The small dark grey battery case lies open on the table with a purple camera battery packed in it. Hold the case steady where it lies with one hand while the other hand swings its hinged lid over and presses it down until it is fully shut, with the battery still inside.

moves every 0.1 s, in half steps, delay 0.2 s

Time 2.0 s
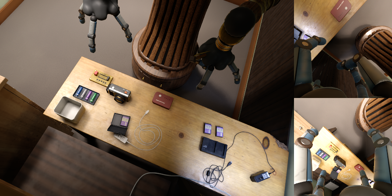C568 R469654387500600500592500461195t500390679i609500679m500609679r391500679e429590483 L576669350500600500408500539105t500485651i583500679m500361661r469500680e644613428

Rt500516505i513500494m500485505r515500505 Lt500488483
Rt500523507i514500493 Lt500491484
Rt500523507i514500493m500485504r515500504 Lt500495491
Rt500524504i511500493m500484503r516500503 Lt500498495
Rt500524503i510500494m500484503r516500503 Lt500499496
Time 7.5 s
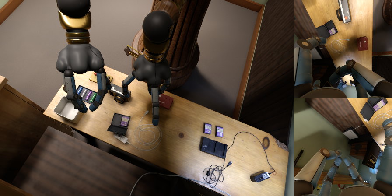C568 R465633293505565424594471481016t500482679i640500661m500518679r482500679e439584450 L513663319499596473491527596085t500466622i583500679m500361661r473500679e562605432

R498478415473500499500 L444492474491530498500t500500501
R500482429477500500500 L453492479493526499500
R501484447482500501500 L464494484494520501500
R500486464486500502500 L476494489494514501500
R501494486
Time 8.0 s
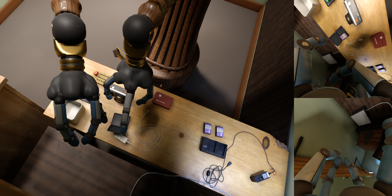C568 R464628269507546412594467490016t500482679i640500661m500518679r482500679e446578435 L497662311493594467518533592085t500465622i583500679m500361661r473500679e555599426

L500496500t500500499
R503496502 Lt500500498
Lt500500499
Lt500500501
hold
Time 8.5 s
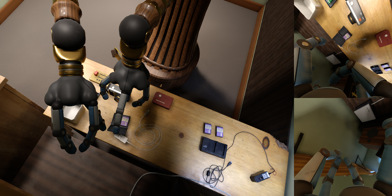C568 R463626265507542410594467492016t500482679i640500661m500518679r482500679e449576432 L494661310492594466522535591085t500466620i583500679m500361661r473500679e554597425

R506500502 L504500501
Lt500501498
L504498501
hold
hold
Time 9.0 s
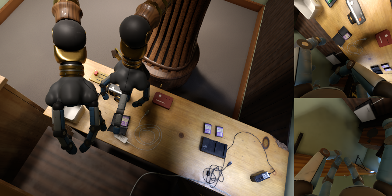C568 R463627265507542410594467492016t500482679i640500661m500518679r482500679e449577432 L494662310492594466522535591086t500466621i583500679m500361661r473500679e554598425

Lt500499502
R504504501e503498490 L503504502e493498492
R506514502e503510490 L503514502e493510492
R505528504e502524491 L502530501e495526491
R503542502e503532490 L502542501t500501499e495534491
R502550501e506536489 L503548500t500501498e496536492
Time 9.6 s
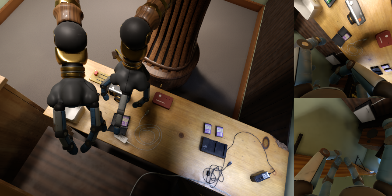C568 R464629265507542410594467492016t500482679i640500661m500518679r482500679e449578432 L494664310492594466522535591085t500466622i583500679m500361661r473500679e554599425

R504546501e506534489 L502546501e497536490
R505538504e505534491 L503540502t500499500e496536492
R505534504e502532491 L503536502t500499502e496534492
R503536502e503532490 L503536502e496534492
R503538502e503532490 L503538502t500500501e496534492
